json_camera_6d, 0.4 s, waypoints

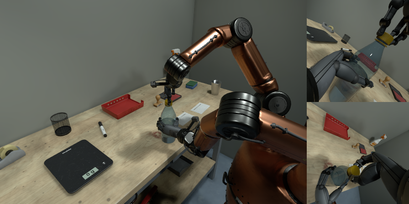R 66 -5 826, 1 88 48, -6 -48 87, 25, tips 12 18 104, 19 56 105, 5 56 105, -9 36 47. L 67 84 881, -6 -43 90, 100 -5 5, 67, tips 14 5 105, 19 -74 106, 4 -75 106, -10 -75 102. Camera 614, -2 -88 -48
{"right": {"position": [0.066, -0.005, 0.826], "rotation": [-0.998, 0.039, -0.050, -0.062, -0.482, 0.874], "gripper": 0.025, "thumb": [0.012, 0.018, 0.104], "index": [0.019, 0.056, 0.105], "middle": [0.005, 0.056, 0.105], "ring": [-0.009, 0.036, 0.047]}, "left": {"position": [0.067, 0.084, 0.881], "rotation": [-0.026, -0.904, -0.427, 0.998, -0.051, 0.047], "gripper": 0.067, "thumb": [0.014, 0.005, 0.105], "index": [0.019, -0.074, 0.106], "middle": [0.004, -0.075, 0.106], "ring": [-0.010, -0.075, 0.102]}}

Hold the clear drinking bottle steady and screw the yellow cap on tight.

{"right": {"position": [0.067, -0.004, 0.827], "rotation": [-0.776, -0.292, 0.559, 0.630, -0.387, 0.673], "gripper": 0.010, "thumb": [0.014, 0.036, 0.099], "index": [0.018, 0.049, 0.103], "middle": [0.005, 0.047, 0.101], "ring": [-0.009, 0.036, 0.047]}, "left": {"position": [0.067, 0.088, 0.882], "rotation": [-0.027, -0.905, -0.424, 0.997, -0.052, 0.048], "gripper": 0.052, "thumb": [0.009, -0.010, 0.106], "index": [0.018, -0.064, 0.106], "middle": [0.003, -0.069, 0.105], "ring": [-0.009, -0.071, 0.102]}}
